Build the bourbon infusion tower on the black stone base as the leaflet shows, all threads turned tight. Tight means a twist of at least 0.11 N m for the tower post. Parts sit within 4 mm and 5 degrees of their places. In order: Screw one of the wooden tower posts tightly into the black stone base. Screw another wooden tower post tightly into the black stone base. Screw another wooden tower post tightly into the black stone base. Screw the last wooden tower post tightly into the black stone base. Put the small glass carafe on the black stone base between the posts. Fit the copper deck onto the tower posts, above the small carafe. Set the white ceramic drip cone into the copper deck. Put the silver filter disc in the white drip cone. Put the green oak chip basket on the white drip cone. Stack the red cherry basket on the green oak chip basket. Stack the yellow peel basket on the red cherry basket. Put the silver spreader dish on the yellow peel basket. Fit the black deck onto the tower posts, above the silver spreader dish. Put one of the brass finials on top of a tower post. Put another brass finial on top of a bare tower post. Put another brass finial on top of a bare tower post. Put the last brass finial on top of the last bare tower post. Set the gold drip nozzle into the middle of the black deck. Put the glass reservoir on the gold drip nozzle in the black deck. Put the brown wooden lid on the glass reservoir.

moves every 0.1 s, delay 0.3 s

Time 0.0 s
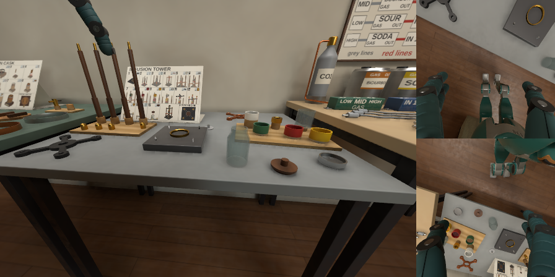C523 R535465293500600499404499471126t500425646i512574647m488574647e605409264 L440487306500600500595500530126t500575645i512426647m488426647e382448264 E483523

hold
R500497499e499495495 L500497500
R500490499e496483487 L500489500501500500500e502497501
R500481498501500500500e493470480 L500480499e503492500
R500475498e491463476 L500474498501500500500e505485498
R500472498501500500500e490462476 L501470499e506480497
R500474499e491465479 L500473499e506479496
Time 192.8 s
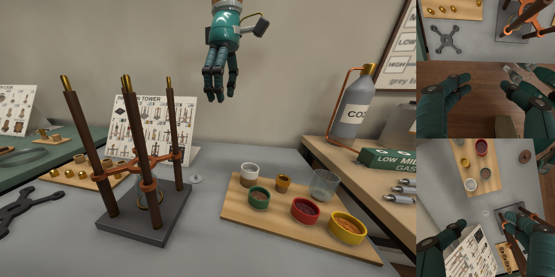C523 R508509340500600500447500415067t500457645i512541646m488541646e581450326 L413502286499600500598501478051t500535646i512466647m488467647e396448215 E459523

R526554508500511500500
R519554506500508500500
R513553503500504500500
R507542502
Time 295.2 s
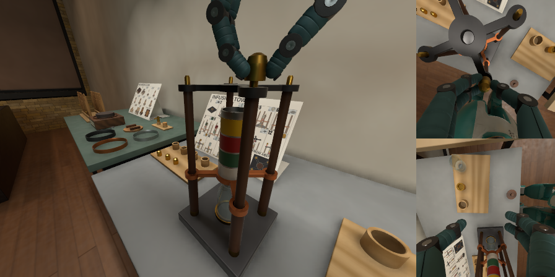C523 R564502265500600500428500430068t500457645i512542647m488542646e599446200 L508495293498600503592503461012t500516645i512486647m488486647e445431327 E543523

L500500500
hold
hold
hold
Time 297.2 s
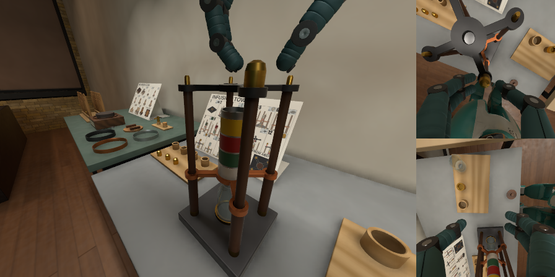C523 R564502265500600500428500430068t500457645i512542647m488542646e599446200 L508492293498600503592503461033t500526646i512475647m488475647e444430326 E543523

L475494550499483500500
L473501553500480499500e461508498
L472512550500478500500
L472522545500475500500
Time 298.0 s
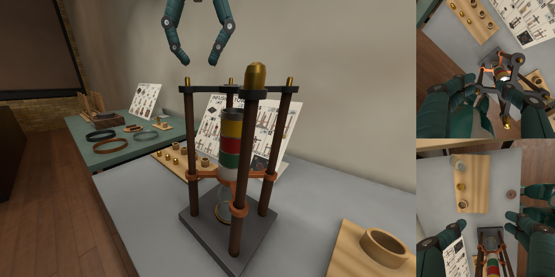C523 R564502265500600500428500430068t500457645i512542647m488542646e599447200 L489491327499600500600501509034t500526646i512475647m488475647e418435326 E543523

L480545533501470500500
L481546534501470499500
L481545533501471499500e496511502
L481546532501472499500e499511503
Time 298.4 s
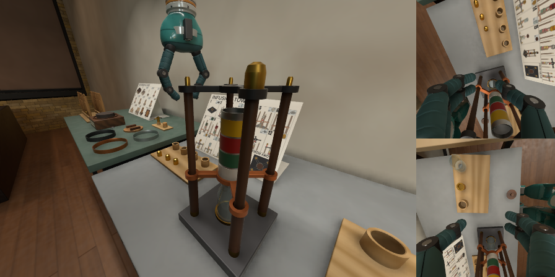C523 R564502265500600500428500430068t500457645i512542647m488542646e599447200 L480509342499600500586501551034t500526646i512475647m488475647e410442326 E543523

L482546532501473499500e503512505
L483547531501473499500
L483548530500475500500
L483549529500477500500
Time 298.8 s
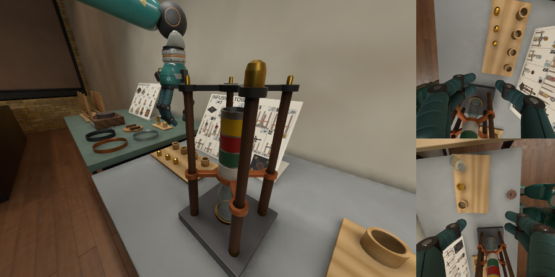C523 R564502265500600500428500430068t500457645i512542647m488542646e599447200 L472528357500600500557500582034t500526646i512475647m488475647e408447327 E543523

L486549525501480500500
L488548520501484500500
L492540514501488499500
L496530508501492499500
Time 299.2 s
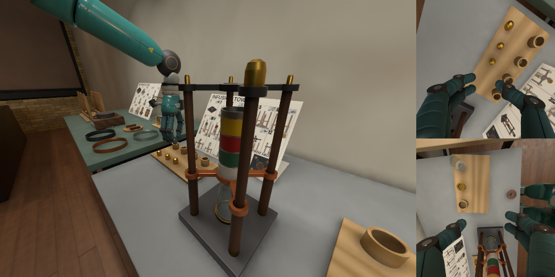C523 R564502265500600500428500430068t500457645i512542647m488542646e599446200 L464549370500600499523501597034t500526646i512475647m488475647e412455330 E543523

L499517503501496500500
hold
L500500500500500500500
hold
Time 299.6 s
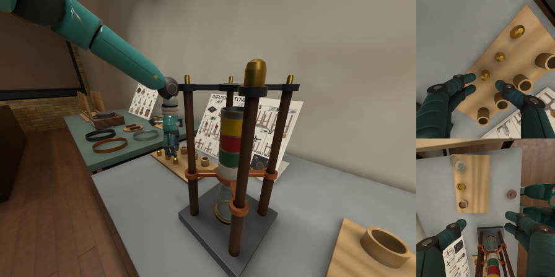C523 R564502265500600500428500430068t500457645i512542647m488542646e599446200 L461565375500600500507500600034t500526646i512475647m488475647e417464333 E543523

hold
L500507500
L501515500
L502520500e510510503
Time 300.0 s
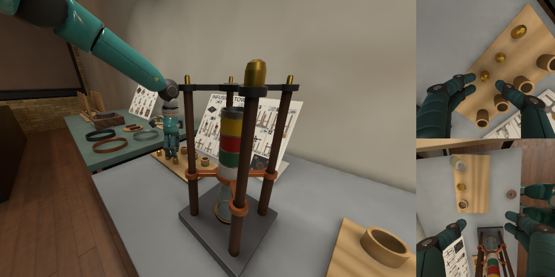C523 R564502265500600500428500430068t500457645i512542647m488542646e599446200 L461565376500600500506500600034t500526646i512475647m488475647e418465333 E543523

L502521500e510510502
L500515500
L499507499499500500500
hold
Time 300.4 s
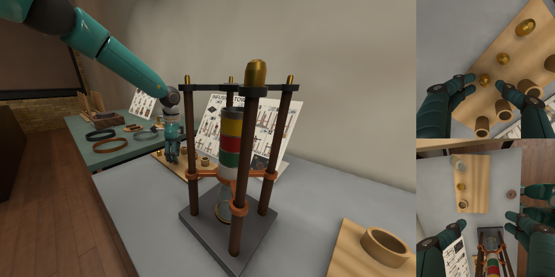C523 R564502265500600500428500430068t500457645i512542647m488542646e599446200 L462572376500600500507500600034t500526646i512475647m488475647e420468334 E543523

hold
Lt500497500i500502500m500502500
L500500500t500494500i500505500m500505500
L500499500m500505500
Lt500494500i500505500m500505500
Lt500494500i500505500m500505500
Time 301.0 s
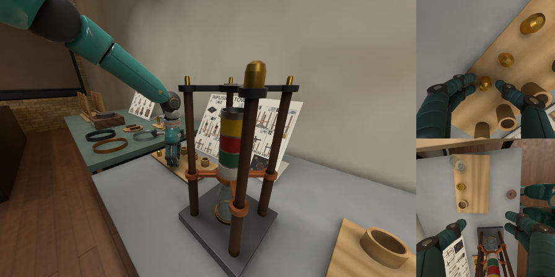C523 R564502265500600500428500430068t500457645i512542647m488542646e599447200 L462575376500600500507500600033t500526646i512475647m488476647e422470334 E543523

L500500501t500494500i500505500m500505500
Lt500494500i500505500m500506500
Li500502500m500506500
Lt500497498i500502499m500502499
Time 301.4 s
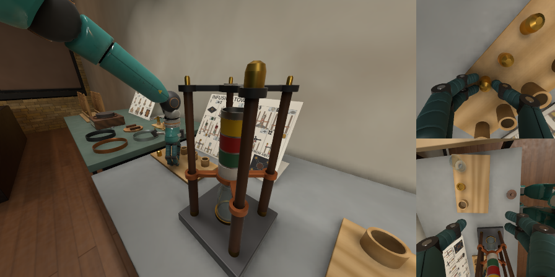C523 R564502265500600500428500430068t500457645i512542647m488542646e599447200 L462574376500600499507501600020t500518646i512481647m488482647e422470334 E543523

Lt500493497i500505498m500504498
Lt500491496i500506498m500505497
Lt500493497i500505498
hold
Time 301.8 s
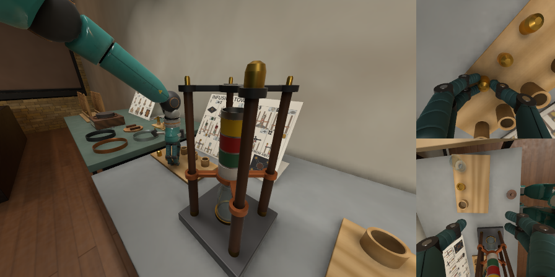C523 R564502265500600500428500430068t500457645i512542647m488542646e599447200 L462574376500600499507501600014t500515646i512483647m488485647e422470334 E543523

hold
L501490499
L504477498
L511463496501500500500
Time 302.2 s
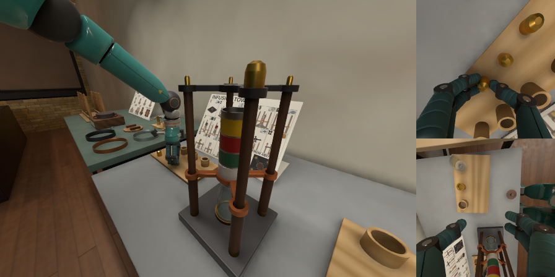C523 R564502265500600500428500430068t500457645i512542647m488542646e599447200 L462574376500600499507501600013t500514645i512483646m488485646e422470334 E543523

L518455492t500493497i500506498
L523450489m500506498
L526448488t500492497i500507498m500507498
L528448487500501500500t500491497
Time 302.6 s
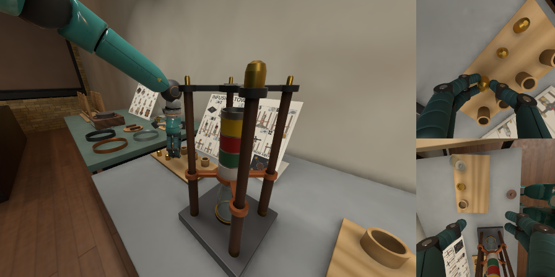C523 R564502265500600500428500430068t500457645i512542647m488542646e599446200 L465563374500600500507500600013t500514645i512483646m488485646e420465334 E543523

L528448487500502500500e505478497
L529449486500503501500e510479498
L529449485500504501500e511481498
L530449484499505500500e513482498
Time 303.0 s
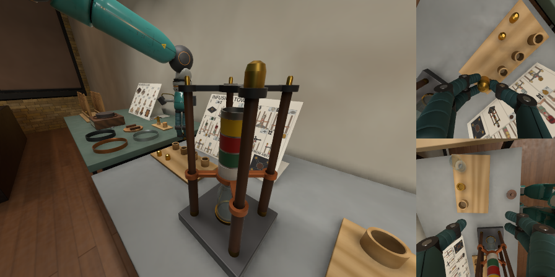C523 R564502265500600500428500430068t500457645i512542647m488542646e599447200 L476541369501600501508499600013t500514645i512484646m488485647e419455332 E543523

L529449484499505500500
L529449484500505500500
L530450483500505500500
L530452480500505500500
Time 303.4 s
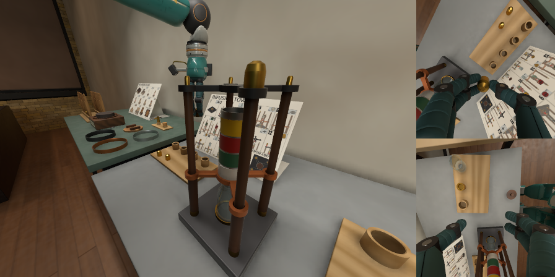C523 R564502265500600500428500430068t500457645i512542647m488542646e599447200 L489519362500600500514500599012t500514645i512484646m488485647e423446331 E543523

L530454476500506500500
L531460469500506500500
L532467463500505500500e527482494
L533476456500505500500e527483493
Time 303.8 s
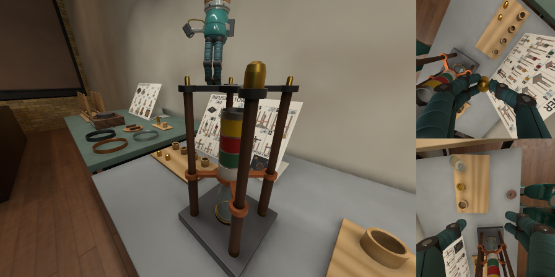C523 R564502265500600500428500430068t500457645i512542647m488542646e599447200 L502498354500600501522499598012t500514645i512484646m488485647e431439330 E543523

L532483452500505500500e527485492
L531489450500505500500
L529496450499504500500
L524507458499503500500
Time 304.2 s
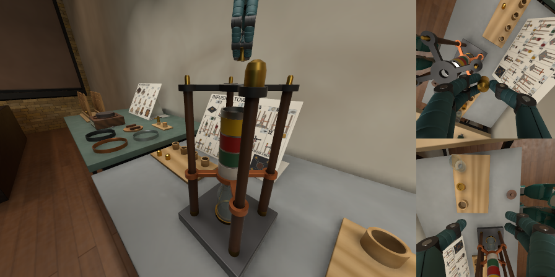C523 R564502265500600500428500430068t500457645i512542647m488542646e599446200 L516484337500600501530499595012t500514645i512484646m488485647e441431327 E543523

L519515468
L510520483
L504521494499501499500
L500514500
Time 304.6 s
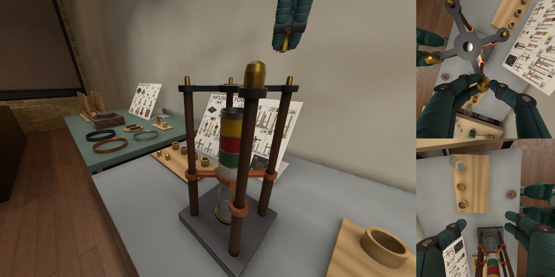C523 R564502265500600500428500430068t500457645i512542647m488542646e599447200 L527484318500600501535499594012t500514645i512484646m488485647e453428324 E543523

hold
L500500500500500500500
hold
hold
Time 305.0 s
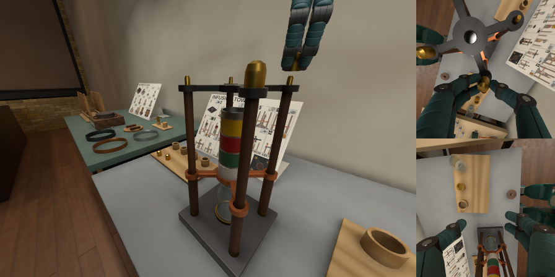C523 R564502265500600500428500430068t500457645i512542647m488542646e599447200 L529491315500600500536500593012t500514645i512484646m488485647e456431325 E543523

L500501501498500501500
L501502502496500502500
L501503502497500502500
L501503501
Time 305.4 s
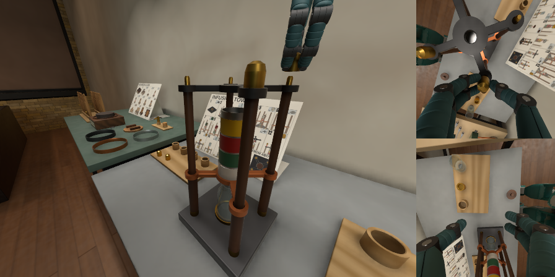C523 R564502265500600500428500430068t500457645i512542647m488542646e599447200 L529491315500600500536500593012t500514645i512484646m488485647e456431325 E543523

L501503500
L500505500
L500506500
L500506500
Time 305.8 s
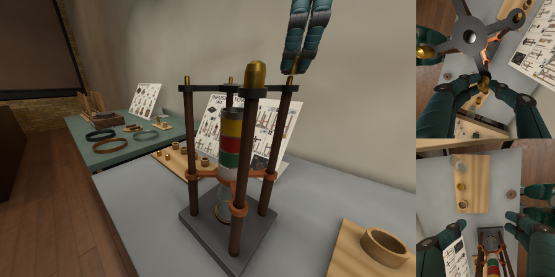C523 R564502265500600500428500430068t500457645i512542647m488542646e599447200 L529493315498600496536504593012t500514645i512484646m488485647e457432325 E543523

L500506500
L500506500
L500505500
hold
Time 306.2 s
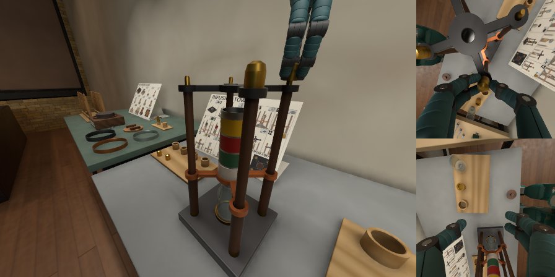C523 R564502265500600500428500430068t500457645i512542647m488542646e599447200 L529495315498600496536504593012t500514645i512484646m488485647e458433326 E543523

hold
Lt500494498i500506498m500506498
Lt500498499i500502499m500502499
Lt500501500i500499500m500499500
L500500500t500502500i500498500m500498500
Lt500503500i500497500m500497500
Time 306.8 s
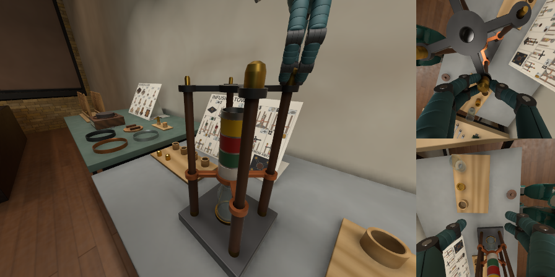C523 R564502265500600500428500430068t500457645i512542647m488542646e599447200 L529497315498600496536504593014t500515646i512483646m488484647e458434326 E543523

Lt500504500i500496500m500496500
Lt500510500i500491500m500491500
L500493500i500494500m500493500
L500483500i500497500m500496500
L495475503501500499500
L488474508
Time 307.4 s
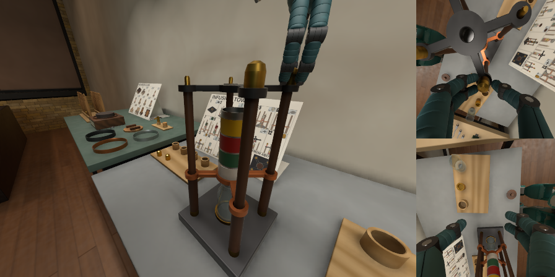C523 R564502265500600500428500430068t500457645i512542647m488542646e599447200 L529497315498600496536504593024t500520646i512478647m488479647e458434326 E543523

L475479516e474490500
L461488525500499500500
L452497531501497500500
L449504534501496500500
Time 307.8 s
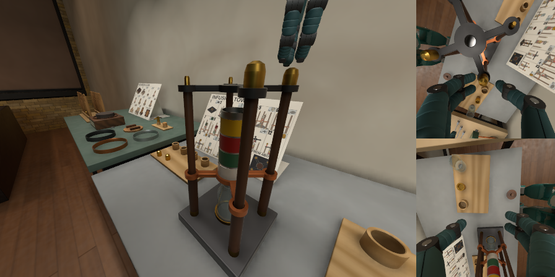C523 R564502265500600500428500430068t500457645i512542647m488542646e599447200 L527487317499600497536503593034t500526646i512475647m488475647e454430325 E543523

L451512534500495501500
L454520533500494501500
L458529533501494500500
L463536532501494500500
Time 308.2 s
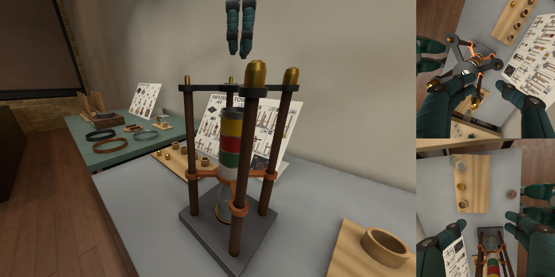C523 R564502265500600500428500430068t500457645i512542647m488542646e599446200 L508485329500600498532502595034t500526646i512475647m488475647e435431327 E543523

L468542530501493500500e475513498
L472547528501492500500
L474548527501492500500
L474548528501492500500
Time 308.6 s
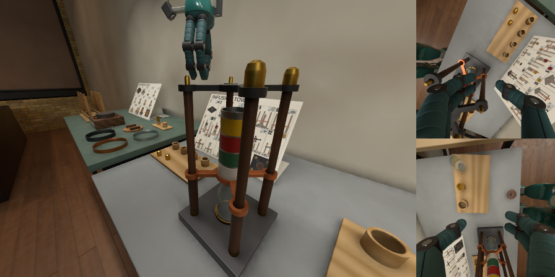C523 R564502265500600500428500430068t500457645i512542647m488542646e599446200 L490497343500600498524502597034t500526646i512475647m488475647e418438327 E543523

L473547529501493500500
L473547530501493500500
L472545530500493500500
L472544531500493500500
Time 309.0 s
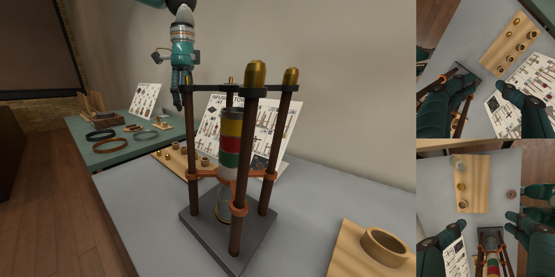C523 R564502265500600500428500430068t500457645i512542647m488542646e599446200 L478518355500600499512501599034t500526646i512475647m488475647e412444327 E543523

L471545531501493500500e504514505
L471546530501494499500
L474545528500495499500
L477544525500496500500
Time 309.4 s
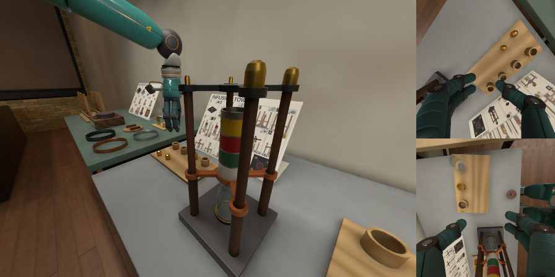C523 R564502265500600500428500430068t500457645i512542647m488542646e599446200 L466537368500600499501501600034t500526646i512475647m488475647e411451329 E543523

L483539518501497500500
L490531510
L496519504
hold
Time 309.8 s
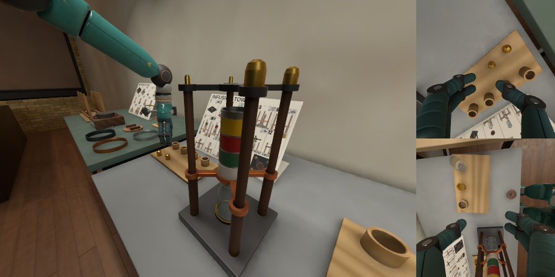C523 R564502265500600500428500430068t500457645i512542647m488542646e599446200 L454557381500600499493501600034t500526646i512475647m488475647e415460332 E543523

L500501500
hold
hold
L500505500
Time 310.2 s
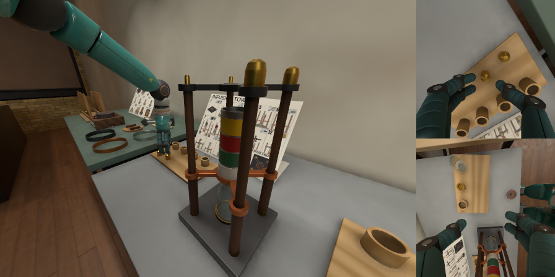C523 R564502265500600500428500430068t500457645i512542647m488542646e599446200 L452566384500600500492500600034t500526646i512475647m488475647e417466333 E543523

L500514501499500501500
L500520500
L501520500
L500515500
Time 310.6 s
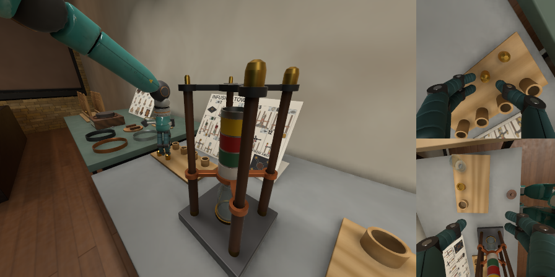C523 R564502265500600500428500430068t500457645i512542647m488542646e599446200 L451567384500600500492500600034t500526646i512475647m488475647e417466333 E543523

hold
hold
hold
Lt500495500i500505500m500505500
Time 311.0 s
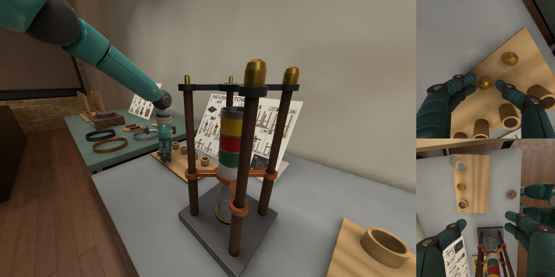C523 R564502265500600500428500430068t500457645i512542647m488542646e599446200 L452574384499600500492500600034t500526646i512475647m488475647e420472334 E543523

L499499501
Lt500495500i500505500m500505500
Lt500495500i500505500m500505500
L500500500t500495500i500505500m500505500
Lt500495500i500505500m500505500
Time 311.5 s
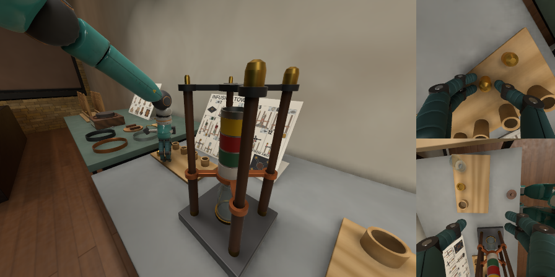C523 R564502265500600500428500430068t500457645i512542647m488542646e599446200 L451574384499600500492500600028t500523646i512478647m488478647e420472334 E543523

Lt500495500i500505500m500505500
Lt500497500i500505500m500505500
Lt500498499i500501499m500501499
Lt500495497i500503498m500503498
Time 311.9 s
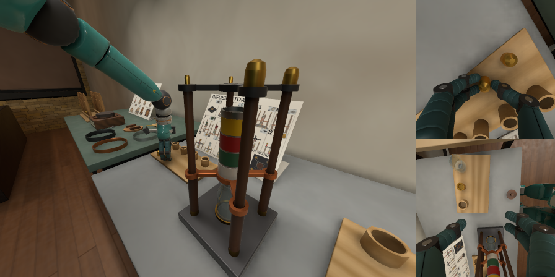C523 R564502265500600500428500430068t500457645i512542647m488542646e599446200 L451574384499600500492500600017t500517646i512483647m488484647e420472334 E543523

Lt500491496i500505497m500506497
Lt500490496i500507497m500507497
Li500507498
Lm500507498
hold
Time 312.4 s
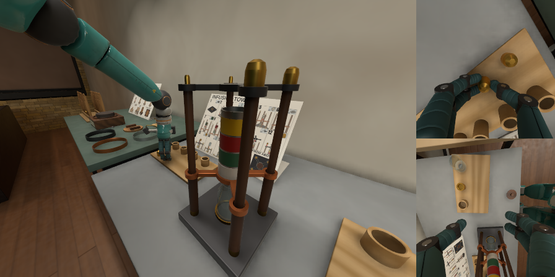C523 R564502265500600500428500430068t500457645i512542647m488542646e599446200 L451574384499600500492500600013t500515645i512485646m488485646e420472334 E543523

L500498500
L501490499
L502478497500501500500
L505465490500504500500
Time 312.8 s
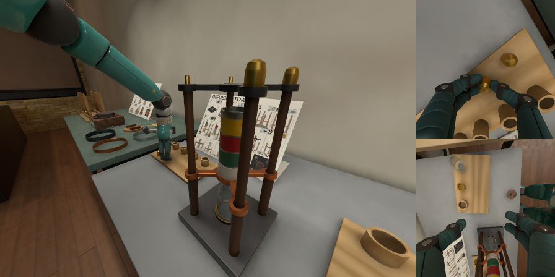C523 R564502265500600500428500430068t500457645i512542647m488542646e599446200 L451574384499600500492500600012t500515645i512485646m488485646e420472334 E543523

L509455483500506500500
L512451477500508500500e482466490
L514449473500510500500
L515449472500511500500
